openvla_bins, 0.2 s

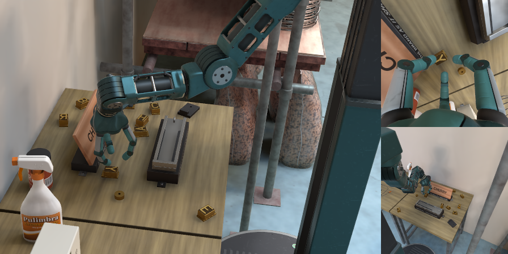R -205 75 1609, 6 83 55, 45 47 -76, 40, tips 0 -28 153, 24 14 153, -24 14 153. Camera 1791, 6 -83 -56

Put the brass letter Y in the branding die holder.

128 132 131 128 128 128 68 128 128 128 128 128 128 128 128 128
